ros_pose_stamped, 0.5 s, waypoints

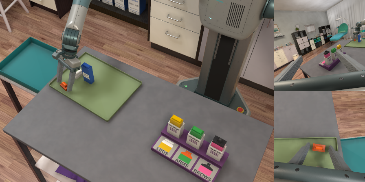R 675 -548 27, 35 -8 -93, -23 -97 0, 71. L 488 421 249, 75 -65 -7, -66 -74 -12, 128. Base. Camera 1344 289 1243, -53 -33 -78, -53 85 -1
right_pose: {position: {x: 0.6750, y: -0.5479, z: 0.0266}, orientation: {x: 0.977, y: -0.113, z: 0.180, w: 0.021}}
right_gripper: {position: 0.0711}
left_pose: {position: {x: 0.4883, y: 0.4206, z: 0.2487}, orientation: {x: 0.668, y: -0.298, z: 0.652, w: 0.199}}
left_gripper: {position: 0.1280}
base: {forward: 0.0000, left: 0.0000, turn_left: 0.000}

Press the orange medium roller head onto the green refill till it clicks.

right_pose: {position: {x: 0.6751, y: -0.5472, z: 0.0234}, orientation: {x: 0.976, y: -0.118, z: 0.181, w: 0.022}}
right_gripper: {position: 0.0312}
left_pose: {position: {x: 0.4879, y: 0.4206, z: 0.2488}, orientation: {x: 0.668, y: -0.298, z: 0.652, w: 0.199}}
base: {forward: -0.0003, left: -0.0005, turn_left: 0.000}
